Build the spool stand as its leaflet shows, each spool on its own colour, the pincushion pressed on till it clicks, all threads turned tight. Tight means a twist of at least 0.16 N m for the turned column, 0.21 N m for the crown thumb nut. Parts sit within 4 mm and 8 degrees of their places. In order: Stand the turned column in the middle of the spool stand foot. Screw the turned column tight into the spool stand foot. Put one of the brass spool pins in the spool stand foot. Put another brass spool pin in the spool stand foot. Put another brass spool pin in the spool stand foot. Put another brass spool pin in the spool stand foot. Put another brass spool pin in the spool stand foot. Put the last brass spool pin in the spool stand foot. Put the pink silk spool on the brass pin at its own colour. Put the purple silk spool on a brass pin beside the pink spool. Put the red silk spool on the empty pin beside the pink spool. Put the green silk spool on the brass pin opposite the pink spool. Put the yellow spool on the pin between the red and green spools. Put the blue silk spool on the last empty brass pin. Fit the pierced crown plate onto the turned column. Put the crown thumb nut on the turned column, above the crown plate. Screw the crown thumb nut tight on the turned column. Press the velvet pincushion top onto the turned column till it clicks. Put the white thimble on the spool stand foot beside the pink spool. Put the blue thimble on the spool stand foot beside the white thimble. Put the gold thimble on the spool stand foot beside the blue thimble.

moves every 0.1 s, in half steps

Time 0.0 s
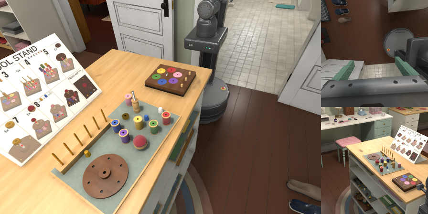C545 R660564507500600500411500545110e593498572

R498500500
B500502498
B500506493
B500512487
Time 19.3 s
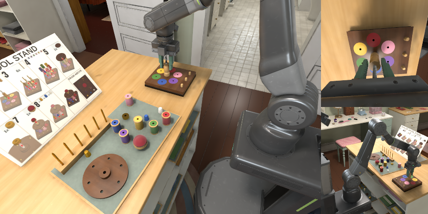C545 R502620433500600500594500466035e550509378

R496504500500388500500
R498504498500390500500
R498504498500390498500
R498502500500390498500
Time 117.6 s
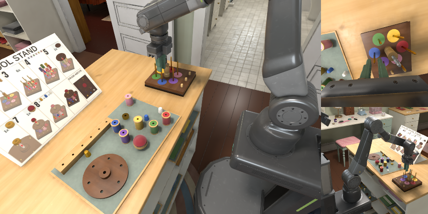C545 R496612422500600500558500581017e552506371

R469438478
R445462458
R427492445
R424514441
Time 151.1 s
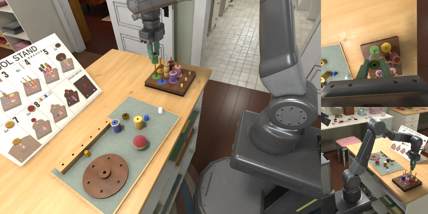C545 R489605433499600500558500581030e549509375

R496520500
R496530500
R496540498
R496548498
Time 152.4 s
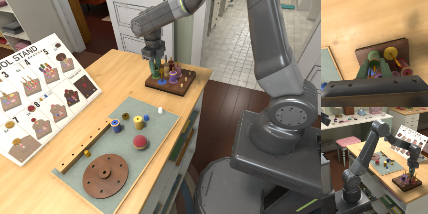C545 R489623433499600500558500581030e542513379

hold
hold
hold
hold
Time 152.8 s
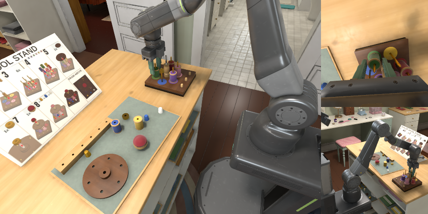C545 R489623433500600500558500581041e542514379

hold
R496492498
R496476498
R496452498
R496428498
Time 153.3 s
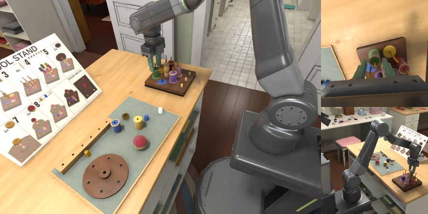C545 R489615432500600500558500581041e546511377

R493428478500500500507
R485450445
R479480418
R476504406
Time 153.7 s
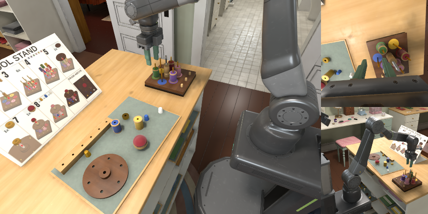C545 R487606422500600501558500581047e549507370

R476518404
R476520404
R476520404
R476522404
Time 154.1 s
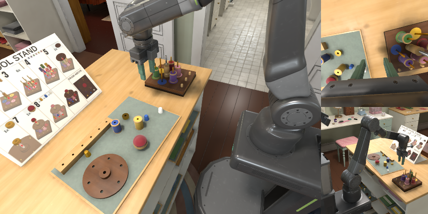C545 R483609401500600501558499581048e550506362

R476522404
R476520404
R476520404
R476520404
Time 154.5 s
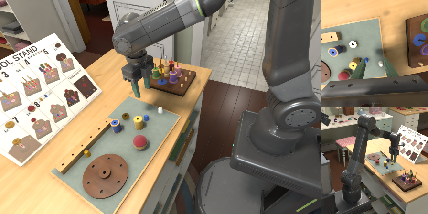C545 R478613380500600501558499581048e548506354

R478524406
R478530412
R482534435
R488534463
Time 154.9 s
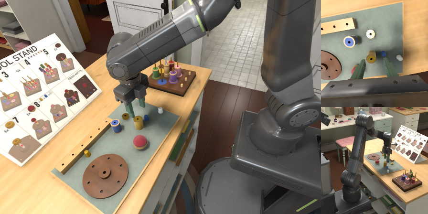C545 R475619362500600501558499581048e544507347

R493526486
R496514496
hold
hold
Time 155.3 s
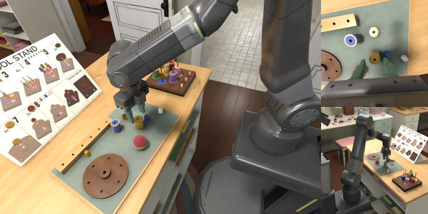C545 R474622360500600500558500581048e542508346

hold
R496518500
R496534500
R498538500
R498532500
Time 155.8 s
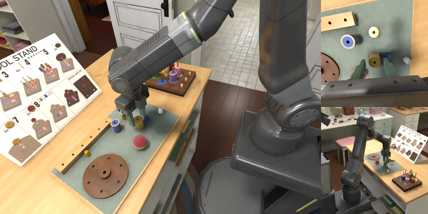C545 R474627360500600500558500581048e540510346

R498518500
R496508500
hold
R496504500500500500474
hold
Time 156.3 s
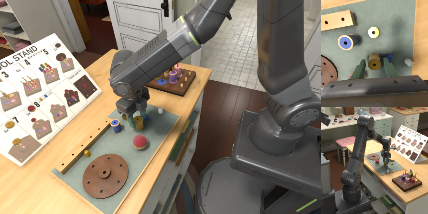C545 R474629361500600500558500581048e538511346

hold
hold
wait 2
R498500498
R498484498
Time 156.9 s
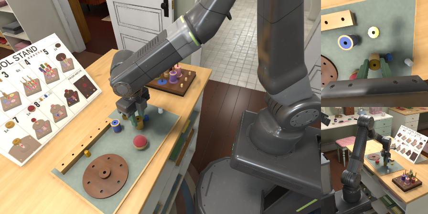C545 R474629361500600500558500581030e539510346

R498464502
R501444522500498500500
R507434547
R513446573500496498500
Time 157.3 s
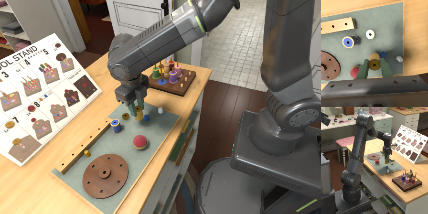C545 R475617366499600500558500582030e546507349

R516464589500496498500
R518476597500496500500
R520478597
R520478597502498500500
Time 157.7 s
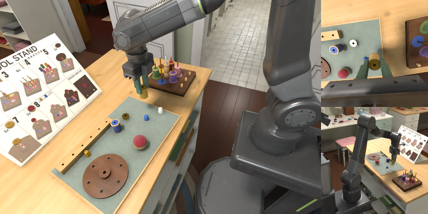C545 R480610386499600499555501583030e550505356

R520478597502496498500
R520478599
R520478599500496498500
R520478597
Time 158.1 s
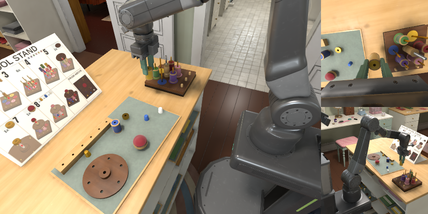C545 R485604408500600499553501585030e551505364

R520478597502498500500
R520478597502496500500
R518480597
R518480595500498500500
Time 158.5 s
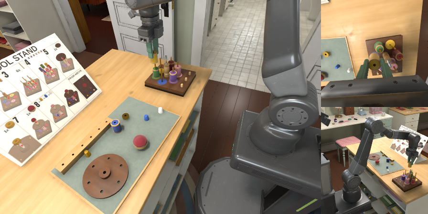C545 R490599430500600500551500586030e551507373

R516480589500498500500
R512486567502498498500
R507492543502498498500
R501498520
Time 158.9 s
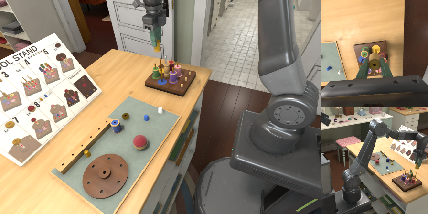C545 R493595445500600500550500587030e550509380

hold
hold
hold
R502514496
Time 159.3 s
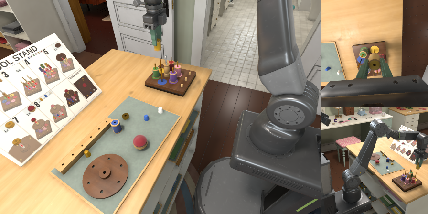C545 R493595445500600500549500587030e550510380

R508526493
R508530493
R504530496
R500528498
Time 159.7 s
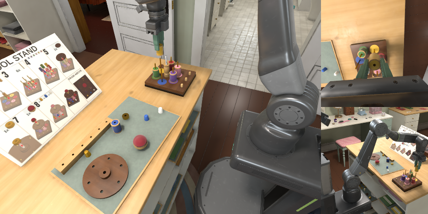C545 R495601444500600500549500587030e550509380

R498524498
R496520498
R496518500
R496518500
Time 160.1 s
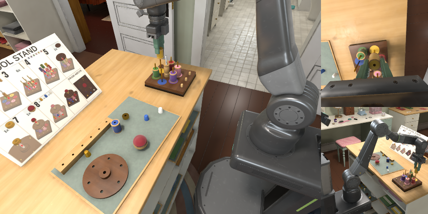C545 R495606444500600500549500587030e549510381

R498520500
R496528500
R496540500
R496550498
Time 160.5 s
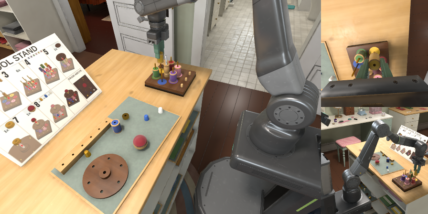C545 R495612444500600500549500587030e547512382

R496554498
R498552500
R498546500
R498532500
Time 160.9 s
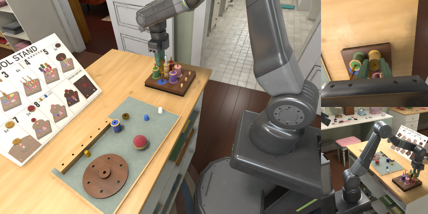C545 R495622444500600500549500587030e544514385

R496522498
hold
hold
R498502500
hold
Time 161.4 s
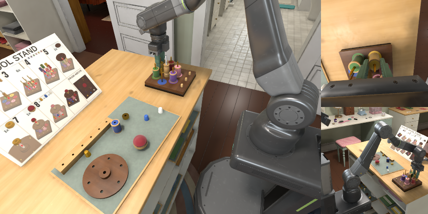C545 R495623444500600500549500587030e543515385

hold
hold
R496504500500500500511
hold
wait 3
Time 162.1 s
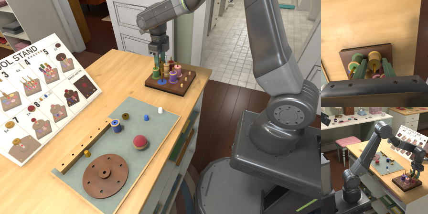C545 R495624444500600500549500587041e543515385

hold
R498490498
R498470500
R496444498
R493422492
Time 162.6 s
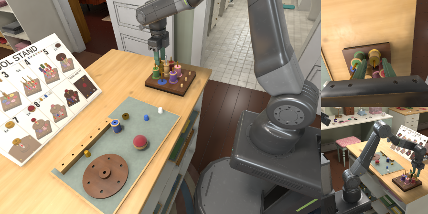C545 R495617444500600500549500587041e545513383

R482426469500500500507
R466456434
R454488411500502500500
R448508402
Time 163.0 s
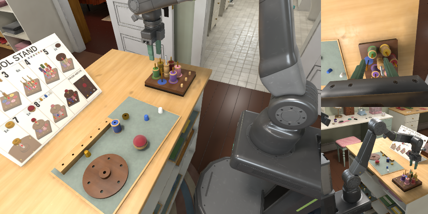C545 R489605432500600500550500587048e548509375

R450518403
R450518403498502498500
R450518403
R450518403
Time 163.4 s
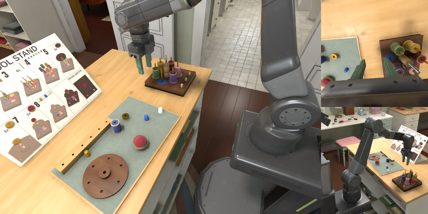C545 R479609410500600500551500586048e545509366

R450518403500502502500
R450518403
R450518403
R450518403498502500500
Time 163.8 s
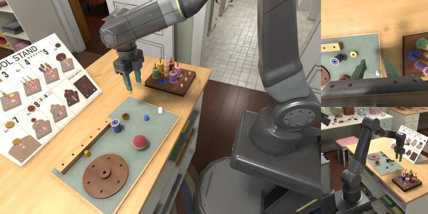C545 R469612389500600501552500585048e540510358

R450518403
R450518403
R450520405
R452524409500502500500
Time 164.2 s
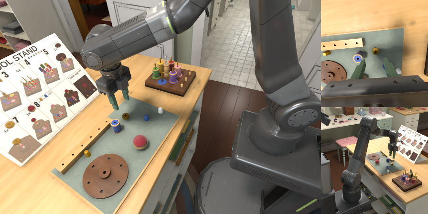C545 R459615368500600500553500585048e534513350

R463530427
R477536458
R489530483
hold
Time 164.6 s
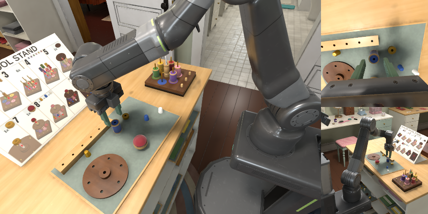C545 R454621358500600500554500584048e529517345

R496504498
hold
hold
R496520500
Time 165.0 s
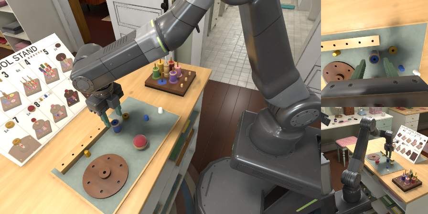C545 R454622357500600500554500584048e528517345

R496536500
R496540500
R496532500
R496518500
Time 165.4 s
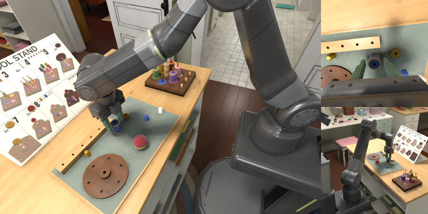C545 R454629357500600500554500584048e525519345

R496508500
hold
R498504498500500500474
hold
hold
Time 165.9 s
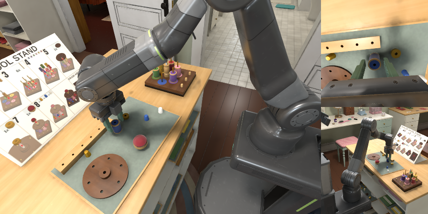C545 R454629357500600500554500584048e525520345

hold
hold
hold
hold
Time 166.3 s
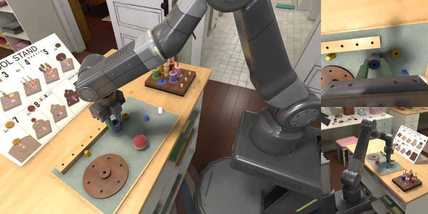C545 R454629357500600500554500584030e525520345

hold
R498494504500502500500
R501478510500504500500
R514464527500508500500
R531460550500512498500
